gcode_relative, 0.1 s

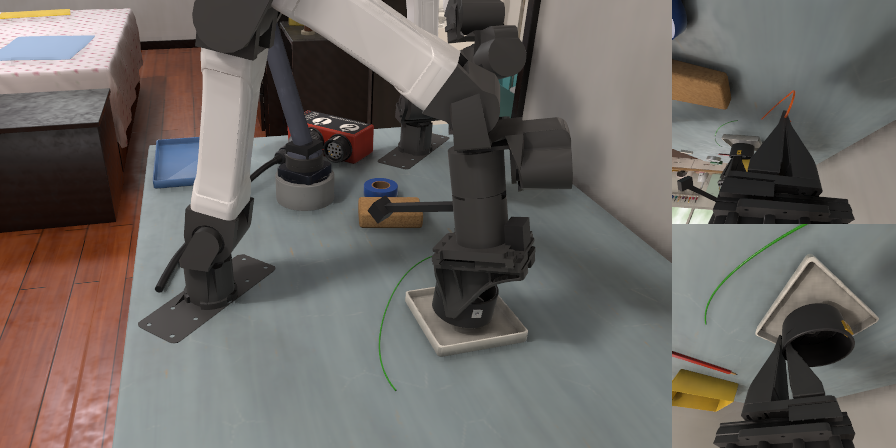R 358 -205 42, 22 -6 -97, -5 100 -8, 4. L 251 113 62, 25 -30 -92, 79 61 1, 0. Camera 565 -780 489, -47 73 -49, 84 54 1

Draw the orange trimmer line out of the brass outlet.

T1 G91 G1 X0.5 Y-0.6 Z-3.7 A0.0 B0.0 C0.0 S0.0
T2 G91 G1 X-0.1 Y0.1 Z-9.3
